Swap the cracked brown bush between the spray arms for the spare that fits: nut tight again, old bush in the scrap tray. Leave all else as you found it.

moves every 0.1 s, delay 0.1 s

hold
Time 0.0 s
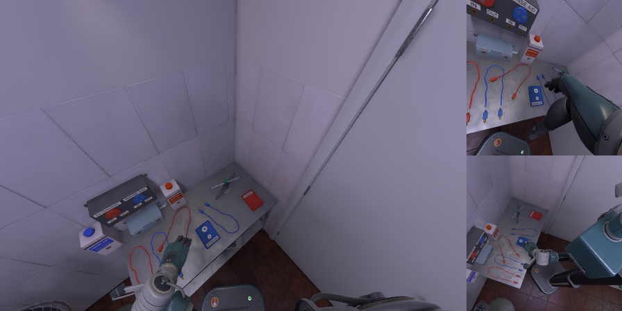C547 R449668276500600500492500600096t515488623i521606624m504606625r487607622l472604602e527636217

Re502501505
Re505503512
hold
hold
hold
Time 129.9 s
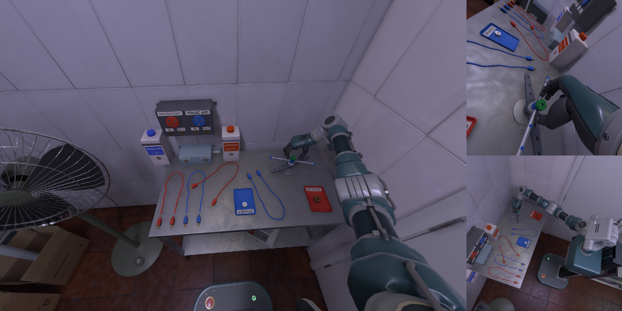C547 R574644379499600500402499518038t515521625i524573625m506573625r490540566l479539560e582591299

hold
Rt500504500i500496500m500497500
R499499499500501499500t500506500i500495500m500496500
R499499499501502499500i500495500m500496500
Rt500505500i500495500m500496500
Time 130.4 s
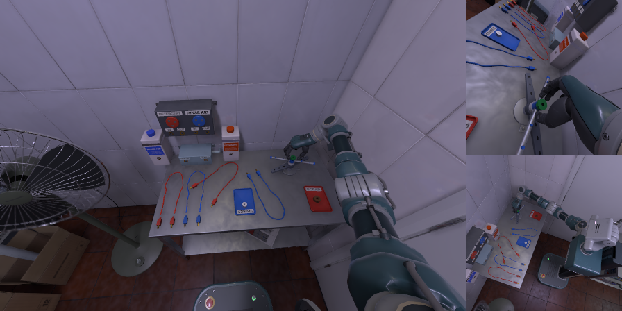C547 R574644380500600501402500519029t515525625i524569625m506570625r490540566l479539560e582592299

R499499498500501500500t500504500i500495500m500496500
R499499498500501500500t500505500i500495500m500496500
R499499498500503500500t500504500i500499500m500496500
R499499498500507500500t499500500i500501500m500496501
R499499499500521500500t500504498i499496499m500499499
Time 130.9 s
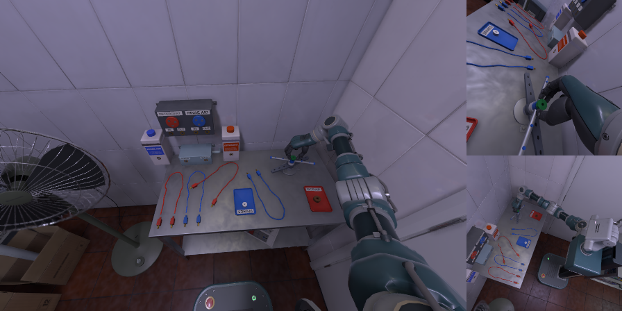C547 R574643379500600501403500525022t515529625i524566626m506565626r490540566l479539560e583594297

R499499499500537500500t501509497i499494498m500497498r500500497l500500498
R500499498500548500500t502511497
R499499498500553500500t502511497i499494498m500496498r500500497l501500497
R498499499500555500500t502512497i499492498m500495498r500500497e496532468
R498498499501556499500r500500497l501500498
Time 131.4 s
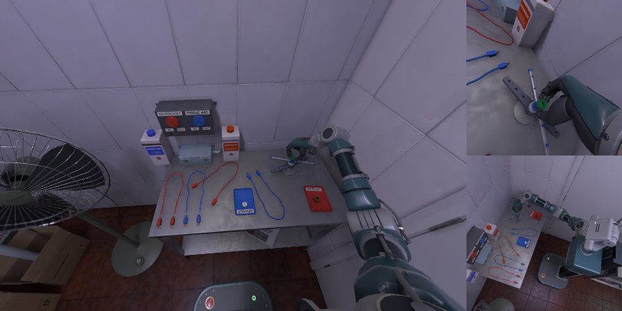C547 R574644379500600500451500587020t515531624i524565625m506565625r490540563l479539557e589609279

R498499499500557499500t501511497r500500497l500500498e477527487
R499499499500558499500r500500497l500500498
R499499500500559500500
R499499500500559499500r500501497l500501498
R499499500500559499500
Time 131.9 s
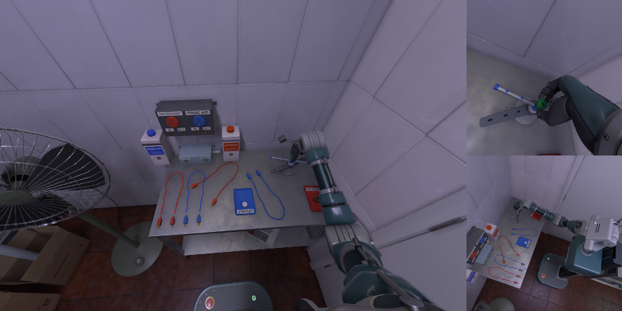C547 R574644379500600500549500587019t515531624i524565625m506565625r490540559l479540554e574620279

R499498499500560499500
R500498499499560499500t502512497r499501499l500501498
R500498499499559499500e462475542
R499498499499548499500
R499498498500526498500r500501499l500501499
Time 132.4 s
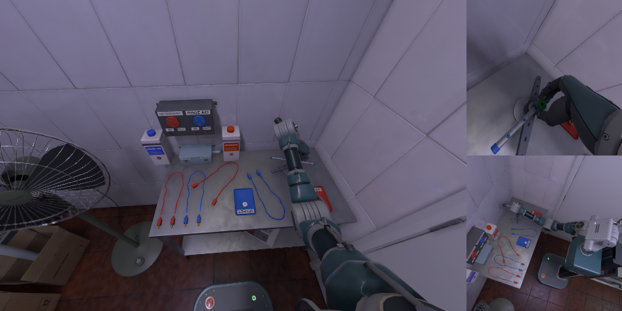C547 R574644379499600500600501506019t516530624i524564625m506564624r490541557l478541551e554613295

R500498498500508499500
R500498498
hold
Rt500507498i499496499m500498499
Rt500501500i500499500m500499500
Rt500499500i500501500m500501500
R499499499500499500500t500499500i500502500m500502500
R499499499500497500500t500498500i500502500m500503500
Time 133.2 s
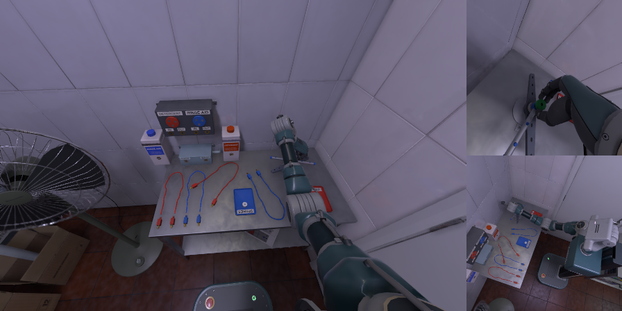C547 R574643379500600500600500499022t516528625i524565626m506564624r490542556l478542551e552611297

R499499499500494500500t500498500i500503500m500504500
R500499499500484500500t499493500i500506500m500507501r500498502l500499501e513508490
R500500499500465500500r500498506l501498505
R500500499500450500500r500499505l500498504
R499500498500443501500r500500504l501498506
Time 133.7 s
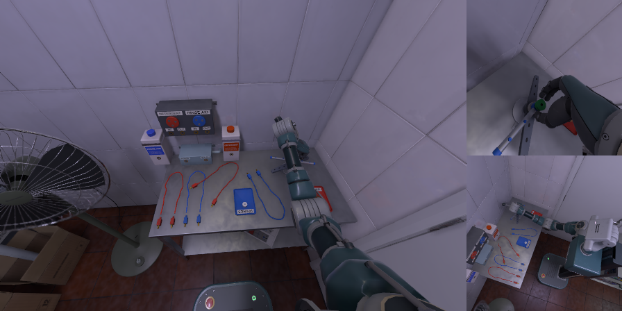C547 R574643379501600499594500533036t515522625i524572626m506572625r490540560l478540553e561617288

R499499499500441501500r500500502e545507467
R500499499500441501500r500500502l501499504
R500498500501441501500r500500502
R499498500501441501500r500500502
R499498500501441501500r500500502
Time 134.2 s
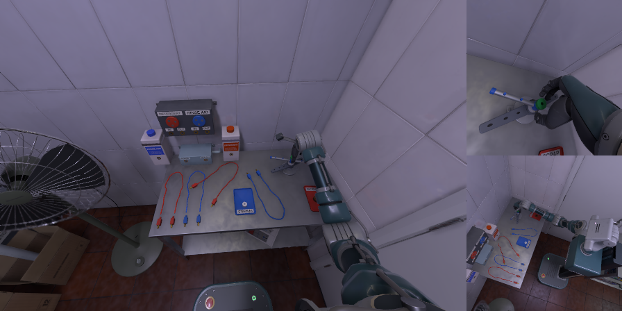C547 R574644379501600499520501598037t515520625i524572626m506573625r490540564l479539559e582616276

R500499499501442501500r500500502
R501498500501444502500
R500498500500444502500
R499498500500445502500
R499498500501449501500
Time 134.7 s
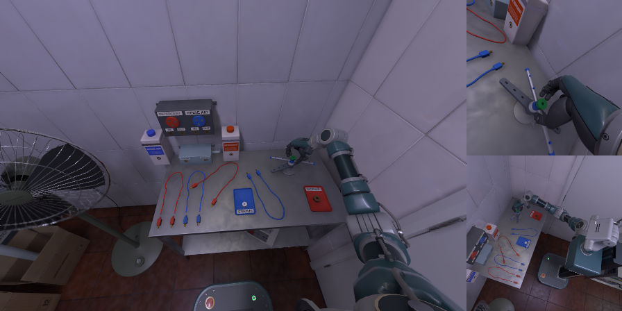C547 R574644379501600500428501569037t515520625i524572626m506573625r490540566l479539559e588603286

R499498500501454501500
R499498499500466500500
R499498498500483500500
R500499497
hold
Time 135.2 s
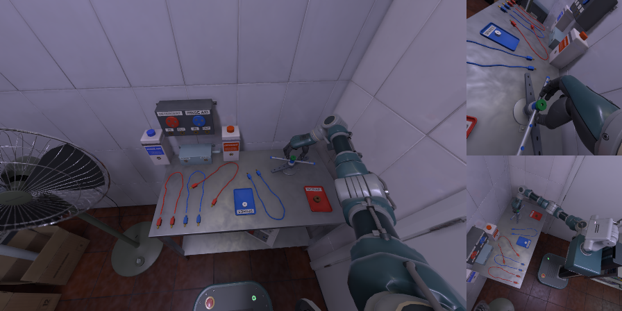C547 R574644379500600501402500518037t515520625i524572626m506573625r490540566l479539559e582592299

Rt500502500i499499500m500499500
Rt500506500i499494500m500495500
R498499499500501500500
Rt500506500i500494500m500495500
R499499498500501500500t500505500i500494500m500495500
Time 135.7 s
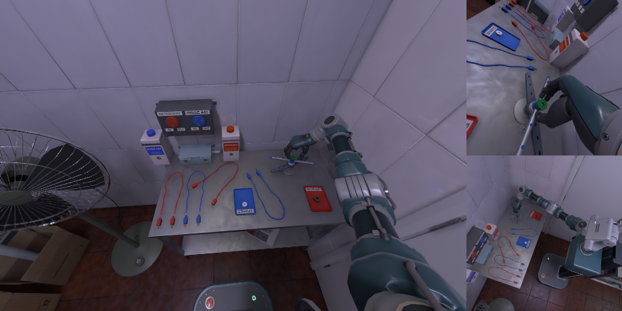C547 R574644380500600500402500519027t515526625i523567626m506568625r490540566l479539559e582592299

R499499498500502500500t500505500i500494500m500495500
Rt500502500i500499500m500495500
R500499498500502500500t500504499i500497499m500498499
R500499498501503500500t501509497i499495498m500497498r500500498l500501498
R500500499500515499500t501512496i499493498m500495497r500500497l501500497
